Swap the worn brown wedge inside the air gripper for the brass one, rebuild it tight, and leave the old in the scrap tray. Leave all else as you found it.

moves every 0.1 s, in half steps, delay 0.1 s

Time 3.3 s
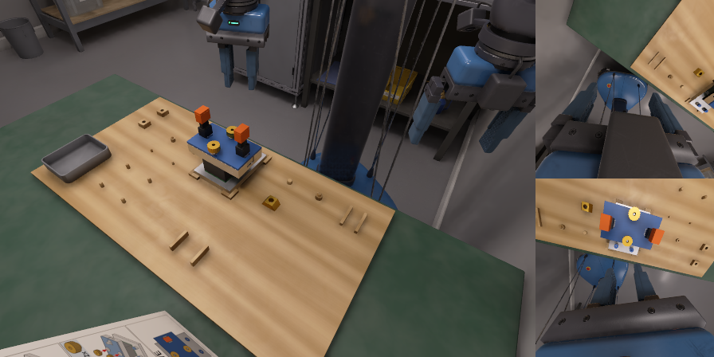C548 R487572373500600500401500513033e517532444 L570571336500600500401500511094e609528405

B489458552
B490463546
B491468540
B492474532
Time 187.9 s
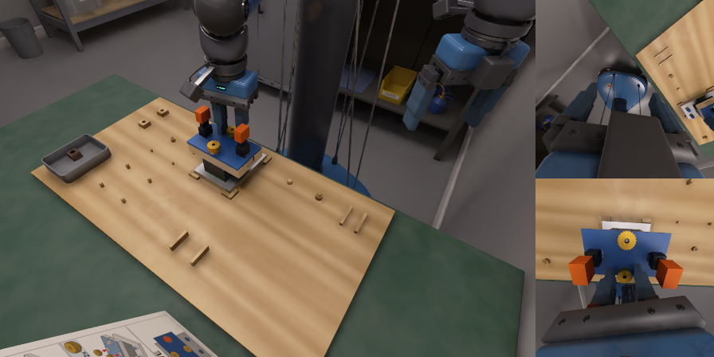C548 R483595367500600500407500536025e499532445 L571571346500600500400500490094e596528420

hold
hold
R501498502500504500500
R501498502500540500500
R501500502500584500500
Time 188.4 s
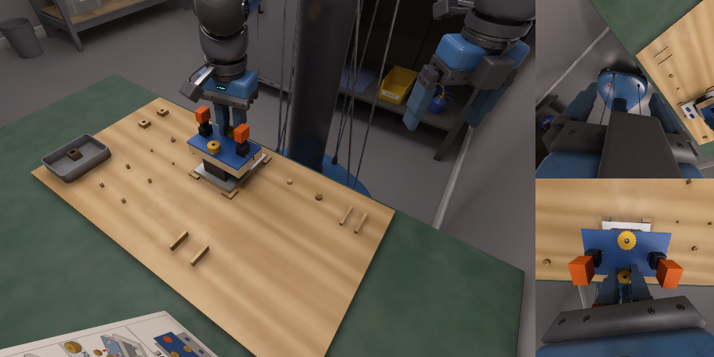C548 R483595367500600500409500541024e499532445 L571571346500600500400500490094e596528420

R501500502500606500500
R501498502500612500500
R501498502500612500500
R500498500500612500500
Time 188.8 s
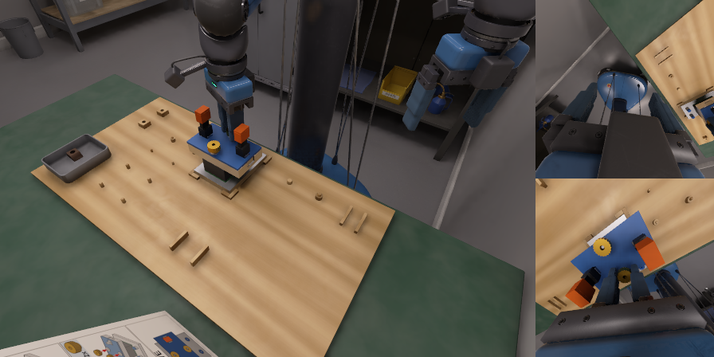C548 R483595367500600500466500594024e499532445 L570571346500600500400500490094e596528420

R500498500500612500500
R500498500498614501500
R500498500500614500500
R500498500500612500500
